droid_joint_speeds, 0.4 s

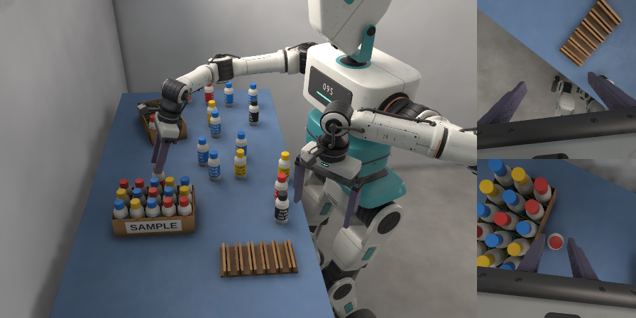R joints 83 25 -73 70 -115 90 49, 645 -174 121, 30 -4 -95, -13 -99 0, 46. L joints 143 64 -125 119 115 -92 74, 361 300 214, 0 0 -100, 42 -91 0, 128. Torso joints 365. Base. Camera 872 880 919, -35 -72 -60, -90 44 0

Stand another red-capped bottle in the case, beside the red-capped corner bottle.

[-0.04, 0.01, -0.01, 0.01, -0.02, -0.04, 0.01, 0.95, 0.00, 0.00, 0.00, 0.00, 0.00, 0.00, 0.00, 0.00, 0.000, 0.000, 0.000, 0.000]
